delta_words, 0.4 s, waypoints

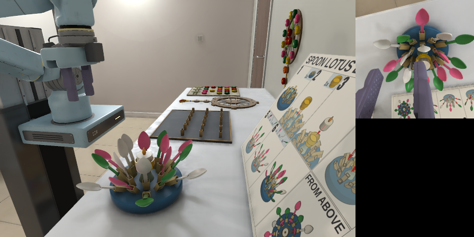R -197 77 423, -1 100 0, 22 0 98, 40. Camera 315, -1 33 94, 100 4 0

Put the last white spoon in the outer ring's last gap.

done
